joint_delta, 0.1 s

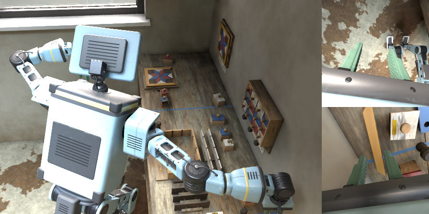R joints 108 125 -81 55 -83 88 90, -5 -856 78, 3 -8 -100, -35 93 -9, 34. L joints -35 112 80 122 105 -96 40, 416 318 114, -1 -1 -100, -25 -97 1, 49. Torso joints 352. Base. Camera -743 -656 1211, 68 28 -68, 39 -92 2

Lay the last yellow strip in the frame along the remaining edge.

R525493455497501469509500 B500500500
